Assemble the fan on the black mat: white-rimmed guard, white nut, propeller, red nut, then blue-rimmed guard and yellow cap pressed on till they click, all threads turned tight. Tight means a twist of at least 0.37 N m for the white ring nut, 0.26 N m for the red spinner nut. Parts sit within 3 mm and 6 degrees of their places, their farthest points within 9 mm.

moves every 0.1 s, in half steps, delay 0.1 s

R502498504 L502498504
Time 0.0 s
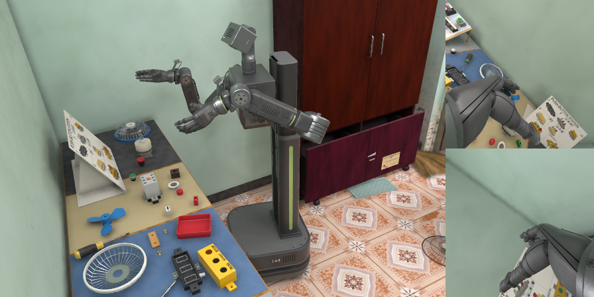C530 R395624659436483425425497566081t513490603i518589604m503590605r489590602l476588586e454702702 L456622527420522556548466581081t513510603i518411604m503411605r489410602l476412586e566646529

R503496502 L502496504
R503488502e500490500 L503488502e500490500
R502476501e500478500 L502476501e500476500
R501462503e502464501 L502462501e500462500
R502450504e500452500 L502450504e498452499
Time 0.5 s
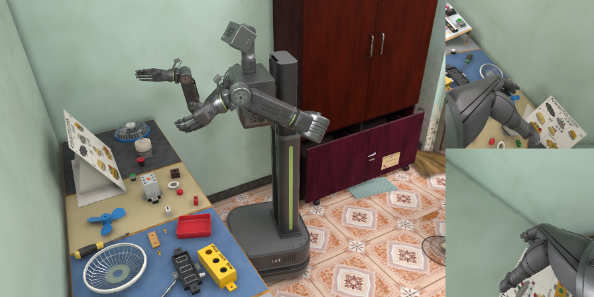C530 R395622658436483425425497566081t513490603i518589604m503590605r489590602l476588586e454701702 L456620527420522556548466581081t513510603i518411604m503411605r489410602l476412586e566644529

R502440504e497442498 L502438504e497446498
R503432502e492436495 L502430504e495440497
R502436501e495440497 L502434501e497442498
R502438501e497440498 L502436501e497442498
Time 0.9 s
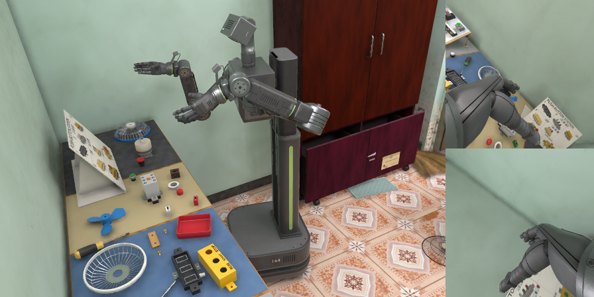C530 R395613659436483425425497566081t513490603i518589604m503590605r489590602l476588586e453691702 L456611527420522556548466581081t513510603i518411604m503411605r489410602l476412586e566636529

R502442504e500444500 L502440504e500444500
R502442504e500444500 L502440504e500444500
R502442504e500444500 L502442504e500444500
R502442504e500444500 L502442504e500444500
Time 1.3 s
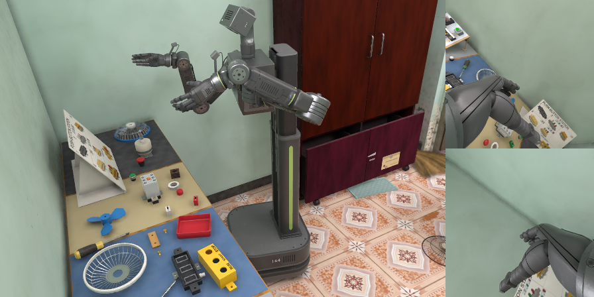C530 R395603658436483425425497566081t513490603i518589604m503590605r489590602l476588586e453682701 L456601527420522556548466581081t513510603i518411604m503411605r489410602l476412586e565626529

R502446504e502446501 L502446504e502444501
R503446502e500446500 L502446504e502446501
R503446502e500446500 L503444502e500446500
R503444502e500446500 L503444502e500446500
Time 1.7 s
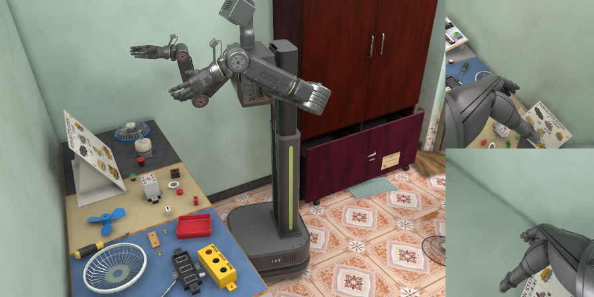C530 R395594659436483425425497566081t513490603i518589604m503590605r489590602l476588586e453672701 L456592527420522556548466581081t513510603i518411604m503411605r489410602l476412586e565617529

R501446503e503446499 L502444501e500446500
R501442503e501444498 L501442503e500444500
R502442504e500444500 L502440504e500442500
R502442504e500444500 L502442504e500444500
